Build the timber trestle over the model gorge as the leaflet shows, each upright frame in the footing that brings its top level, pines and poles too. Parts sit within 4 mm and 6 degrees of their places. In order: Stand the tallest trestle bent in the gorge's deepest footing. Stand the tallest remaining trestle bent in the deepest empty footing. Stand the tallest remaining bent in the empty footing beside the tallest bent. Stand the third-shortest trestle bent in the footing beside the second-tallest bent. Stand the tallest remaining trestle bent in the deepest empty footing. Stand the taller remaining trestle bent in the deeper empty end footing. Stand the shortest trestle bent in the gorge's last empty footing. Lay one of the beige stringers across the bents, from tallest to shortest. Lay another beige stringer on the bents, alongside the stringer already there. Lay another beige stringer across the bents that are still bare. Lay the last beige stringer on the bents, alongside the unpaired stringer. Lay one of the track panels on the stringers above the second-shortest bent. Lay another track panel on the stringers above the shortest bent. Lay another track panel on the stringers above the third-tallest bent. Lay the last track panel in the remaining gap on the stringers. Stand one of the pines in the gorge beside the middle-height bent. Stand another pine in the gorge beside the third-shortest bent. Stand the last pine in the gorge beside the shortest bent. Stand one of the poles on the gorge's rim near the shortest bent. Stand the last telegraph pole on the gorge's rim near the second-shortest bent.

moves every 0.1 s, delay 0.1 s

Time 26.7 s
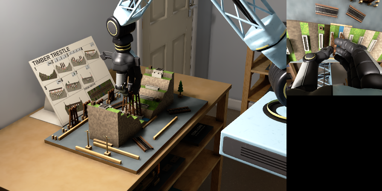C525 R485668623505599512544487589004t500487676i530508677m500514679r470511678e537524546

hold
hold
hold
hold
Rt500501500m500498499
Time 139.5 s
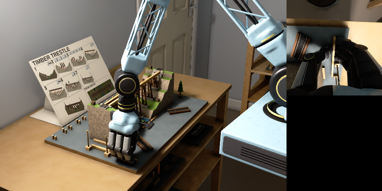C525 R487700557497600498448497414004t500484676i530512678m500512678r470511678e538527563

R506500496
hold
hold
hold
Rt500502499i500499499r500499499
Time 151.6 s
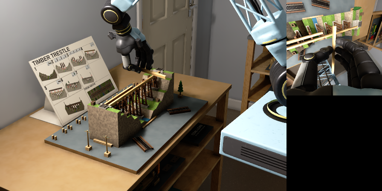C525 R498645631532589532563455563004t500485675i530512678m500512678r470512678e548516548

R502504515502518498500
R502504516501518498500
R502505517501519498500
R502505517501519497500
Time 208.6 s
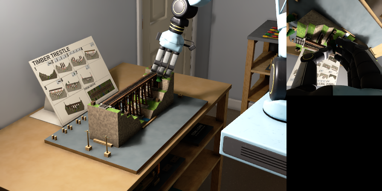C525 R519660651465594496500495400009t500482675i530511677m500515679r470511677e622522610

R499520498
R499510499
R501503500
hold
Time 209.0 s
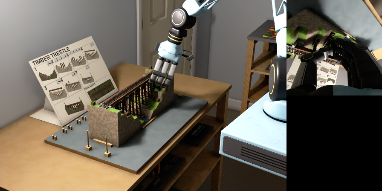C525 R518668649465594495501495400009t500482675i530511677m500515679r470511677e619526614

hold
R500501501497500499500
R501502501495500499500
R501503502
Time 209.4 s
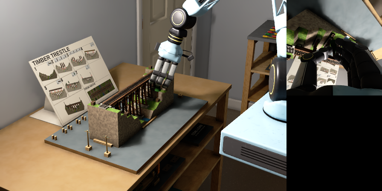C525 R518668649465594494501494400009t500482675i530511677m500515679r470511677e619527615

R500504501
R499504499
R500505500
R501503500499500500500
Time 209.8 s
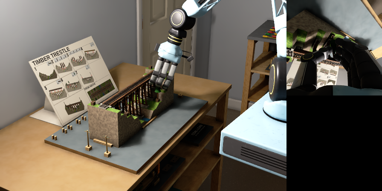C525 R518670649466594491501491400009t500482675i530511677m500515679r470511677e620529617

hold
hold
hold
R500502500t500502500
R500505500t500501500r500501500
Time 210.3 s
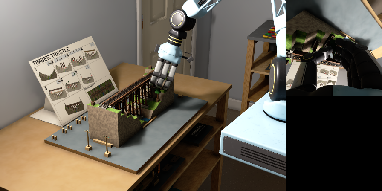C525 R518671649466593490501490400009t500482675i530511677m500515679r470511677e620530618

R500506500
R500505500i500501500
R500503500m500497498
hold
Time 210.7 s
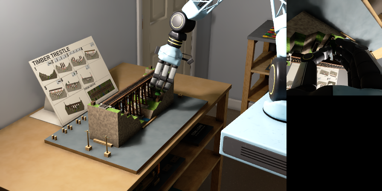C525 R518673650466593490501490401009t500482676i530511677m500514679r470512677e619531619

Rm500497499
hold
Rt500501500m500497499
Rm500499499
Rt500499500m500500499
Ri500501500m500501500r500501500
Rt500499500i500502500m500501500r500502500
Rt500498500m500502500
Rt500496500i500504500m500503500r500504500
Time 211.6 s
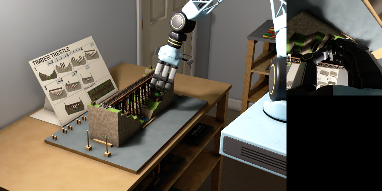C525 R518673650466593490501490400012t500481676i530513677m500516678r470513677e619531619

Rt500495500i500507500m500506500r500507500
Ri500507501m500505500
Rt500498500m500503500r500505501
hold
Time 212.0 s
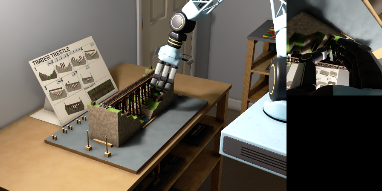C525 R518673650466593490501490401021t500476676i530519678m500521678r470519677e619531619

hold
Ri500501500
hold
R499498500
R499491500
R500484500500501499500
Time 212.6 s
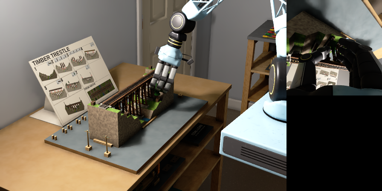C525 R518673650466593490501490401022t500476676i530521678m500521678r470521678e619531619

R500476501500504498500
R499471505500508496500
R498466513500512494500
R497464520500514492500
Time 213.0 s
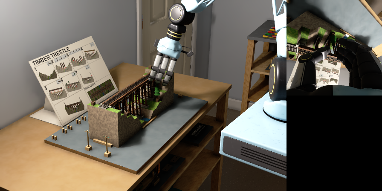C525 R518663651468594493494490401022t500476676i530521678m500521678r470521678e618525613

R496467527499516491500
R496472532498517491500
R496476535498517492500
R496479536498517492500
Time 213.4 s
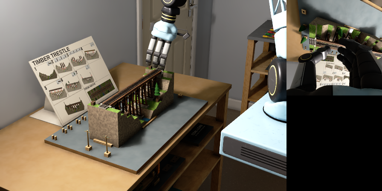C525 R517649662478598497470491405022t500476676i530521678m500521678r470521678e610519605

R496481536498517491500
R495483536497516491500
R495485537496516492500
R496488539496517493500
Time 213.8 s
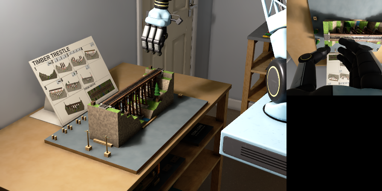C525 R515640677489599497447491416022t500476676i530521678m500521678r470521678e600523609

R496494542496517493500
R496502543496517493500
R496517540495517493500
R497531536494516494500
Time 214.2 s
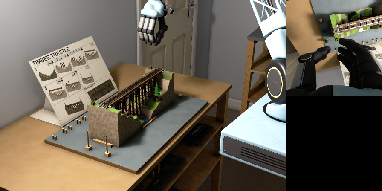C525 R513637695498600491426492433022t500476676i530521678m500521678r470521678e590535619

R497544527495513495500
R498551519497510496500
R499552510499506498500
R499550505
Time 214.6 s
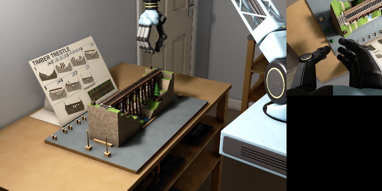C525 R512653707503598483414494450022t500476676i530521678m500521678r470521678e580554632

R500545501
R500538500
R500530499
R500522500
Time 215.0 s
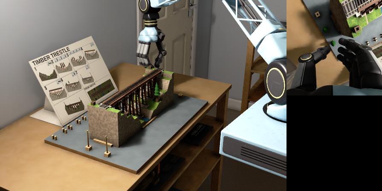C525 R512673708503598482413494452022t500476676i530521678m500521678r470521678e578563637

R500512500
hold
hold
hold
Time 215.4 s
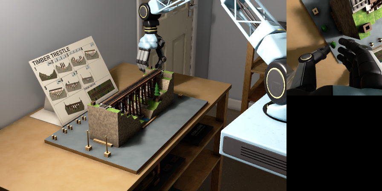C525 R512679708503598483413494452022t500476676i530521678m500521678r470521678e577566638

hold
R500509500
R500517500
R500519500
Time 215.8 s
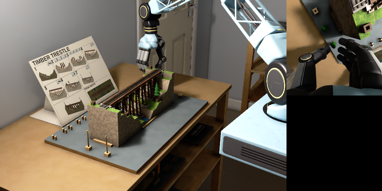C525 R512680708503598483413494452022t500476676i530521678m500521678r470521678e577566638

R500514499
R500507499
hold
hold
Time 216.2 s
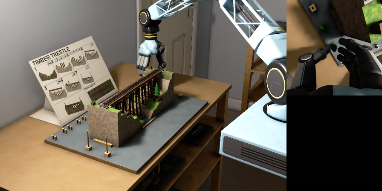C525 R512686708503598483413494452022t500476676i530521678m500521678r470521678e576569639

hold
Rt500504500i500497500m500496500r500496500
Rt500505500i500495500m500495500r500494500
Rt500505500m500495500
Rt500505500i500495500m500494500r500494500
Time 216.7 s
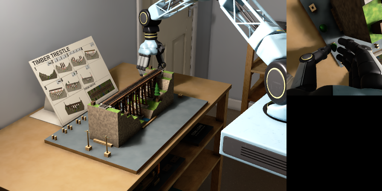C525 R512686708503598483413494452015t500479676i530518678m500518678r470517678e576569639

Rt500505500i500495500
Rt500503499i500499499m500498499r500498499
Rt500504498i500499499m500498499r500499499
Rt500503498
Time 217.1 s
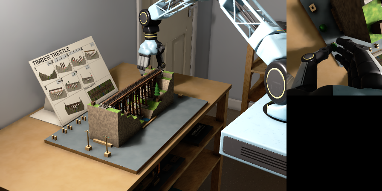C525 R512686708503598483413494452010t500482676i530514678m500516679r470513678e576569639

R501496500t500504499i500498500m500495499r500498500
R501488500
R500479500
R500472499m500495498
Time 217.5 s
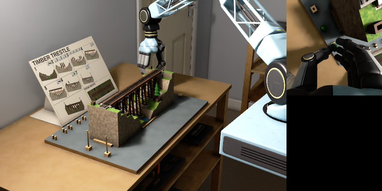C525 R512683708503598483413494452009t500484676i530513677m500516679r470511678e577568639

R500465498
R499458498
R497452495
R495448492
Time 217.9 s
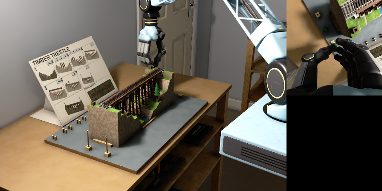C525 R512667707503599483413494452009t500484676i530512677m500516679r470511678e578560635

R494447487e504476486
R492449482e503476485
R489454476e500475482
R484459469e498475480
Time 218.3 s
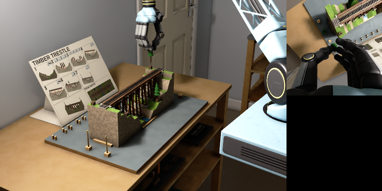C525 R509644701503599483413494452009t500484676i530512677m500516679r470511678e580549628

R480467463
R478477458
R477487454
R475496451
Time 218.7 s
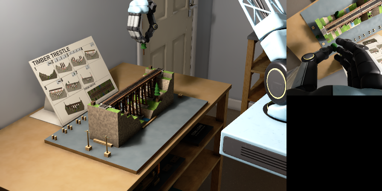C525 R500632684503599483413494452009t500484676i530512677m500516679r470511678e579538619

R475504451
R475510452
R476513453
R476514453
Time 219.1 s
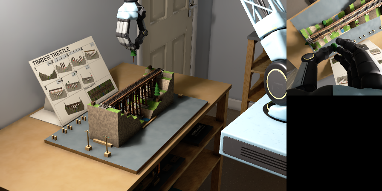C525 R489634663503598483413494452009t500484676i530512677m500516679r470511678e576531610

R476514453
R476515454
R477516454
R477518454
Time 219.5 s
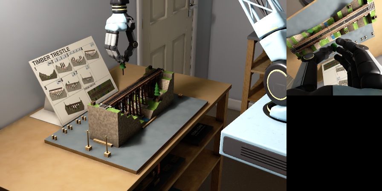C525 R479641642503598483413495452009t500484676i530512677m500516679r470511678e570528603

R478521457
R480527462
R485531470e486509502
R490533480
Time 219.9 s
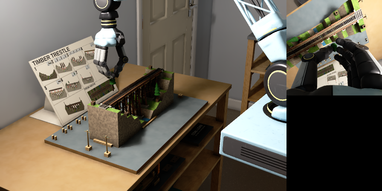C525 R470652625503598483413495452009t500484676i530512677m500516679r470511678e563529599

R495530489
R497525495
R499517498
hold
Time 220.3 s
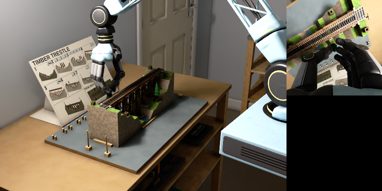C525 R467664620503598482413494452009t500484676i530512677m500516679r470511678e558534601

hold
hold
hold
R501502500499500501500
R502503500
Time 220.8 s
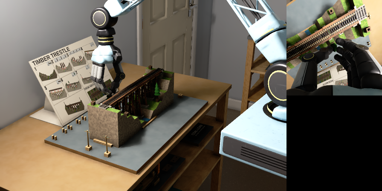C525 R468665620503598482413494452009t500484676i530512677m500516679r470511678e558534602

R501503500
R500503500
R500504500
R500504500
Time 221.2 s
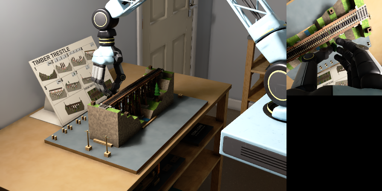C525 R468666620502598482413493452009t500484676i530512677m500516679r470511678e558535603

hold
hold
R500500500
hold
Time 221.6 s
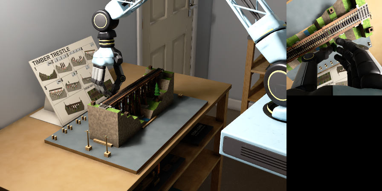C525 R468667620502598482413493452009t500484676i530512677m500516679r470511678e558535603

hold
R500502500t500502499i500501500
R501504500
R501506500t500501500
R500506500m500496499r500501500
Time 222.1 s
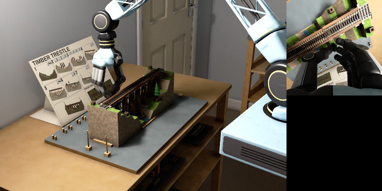C525 R468668620502598482413493452009t500483676i530513677m500516679r470511678e558536603

hold
hold
hold
Rt500501499m500498499
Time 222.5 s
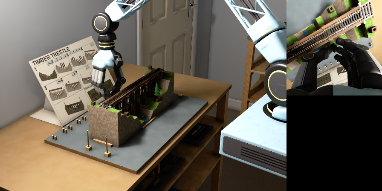C525 R468670620502598482413493452010t500483676i530513677m500515679r470512678e557536604

Rt500501500m500501500
Rt500499500i500501500
Rm500501500r500501500
Rt500498500i500502500m500501500r500502500
Rt500498500i500502500m500501500
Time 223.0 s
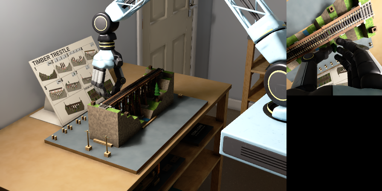C525 R468670620502598482413493452012t500482676i530514677m500517679r470512678e557536604

Rt500494500i500505500m500505500r500506500
Ri500506500r500508500
Rm500504499
Rt500498500i500503501
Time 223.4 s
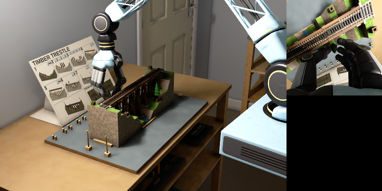C525 R468670620502598482413493452019t500478676i530518677m500520679r470517678e557536604

Ri500502501
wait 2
Rm500499500
hold
R500499500
R500495500
R500489500
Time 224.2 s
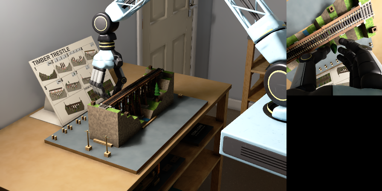C525 R468670620502598482413493452022t500476676i530521678m500521678r470521678e557536604

R502482502500502501500
R504477505501505501500
R510476512502509501500
R517478521502512501500
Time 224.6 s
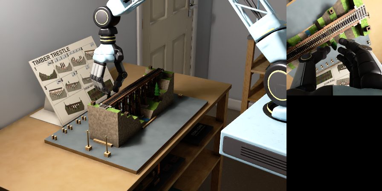C525 R469663621501598482411492455022t500476676i530521678m500521678r470521678e560532601

R525483529502514501500
R529490534503516501500
R529495536504517501500
R528497535504517500500
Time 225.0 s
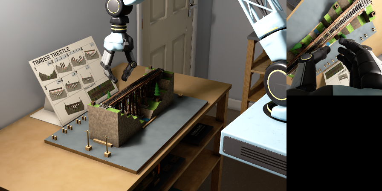C525 R478655633495599487404492474022t500476676i530521678m500521678r470521678e569525599

R527497534504517500500
R527498532504517500500
R526498532504517500500
R525498531504517499500
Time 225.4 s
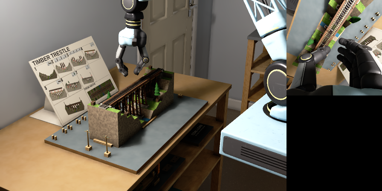C525 R490654648492600494400492499022t500476676i530521678m500521678r470521678e575522598

R525498531504518499500
R524498530504518499500
R525497530504517498500
R524498531504517498500
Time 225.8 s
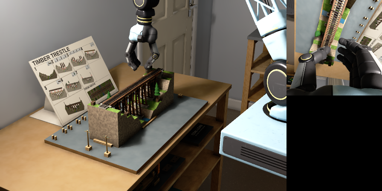C525 R501653662492600501404492525022t500476676i530521678m500521678r470521678e577520597

R524498531504517498500
R524499531504517498500
R525502532504517498500
R525506532504517497500
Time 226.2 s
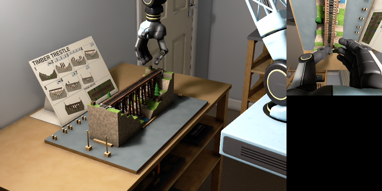C525 R512653676496600507413493549022t500476676i530521678m500521678r470521678e577521597

R525511532504517497500
R524518531503518497500
R521526528503517497500
R517533522503516496500
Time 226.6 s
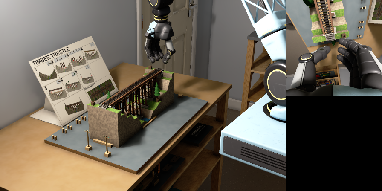C525 R523657690502599512429493570022t500476676i530521678m500521678r470521678e574525601

R511536515503514497500
R506534509502511498500e485519513
R503530504501508498500e487517511
R502524502501505498500e489513507
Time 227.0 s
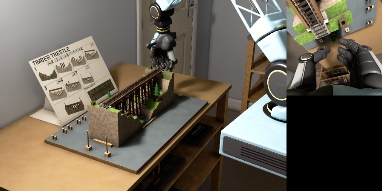C525 R528672697509599513445494583022t500476676i530521678m500521678r470521678e567534608

R500516500501503499500
hold
hold
hold
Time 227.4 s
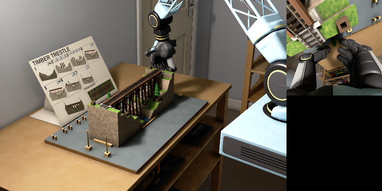C525 R529679698512598513450494586022t500476676i530521678m500521678r470521678e564538610

hold
R499509500
R498518500
R498519500
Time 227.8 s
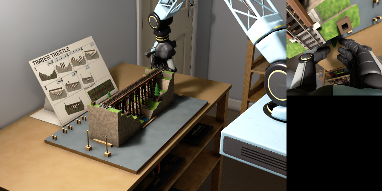C525 R528682698512598513450494586022t500476676i530521678m500521678r470521678e563538611

R500513500
R501506499
hold
hold
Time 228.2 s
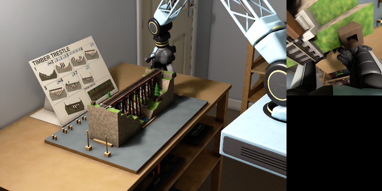C525 R528686698512598514450494586022t500476676i530521678m500521678r470521678e562542613

hold
Rt500503499i500498500m500499500r500499500
Rt500506499i500495500m500496500r500496500
hold
Rt500505500i500495500m500496500r500496500
Rt500504500i500495500m500496500r500496500
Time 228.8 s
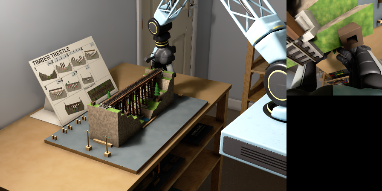C525 R528686698512598514450494586015t500480676i530518678m500519678r470518678e562542613

Rt500504500m500496500r500496500
Rt500501500i500499500m500501500r500501500
Rt500503499i500499499m500499499r500500499
R500499500r500501500
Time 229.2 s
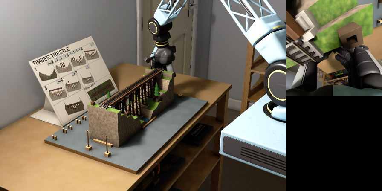C525 R528686698512598514450494586010t500483676i530514678m500516678r470515678e562542613

R500492500t500503499i500498499m500496499r500498500
R500484500
R500476499500499499500
R500470499500498499500
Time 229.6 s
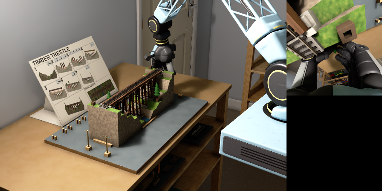C525 R528683698512598514449494586010t500484676i530512677m500517678r470515678e563540612

R499462497500496500500t500503499
R498456494500495500500
R496452489500494500500
R493452483500493500500
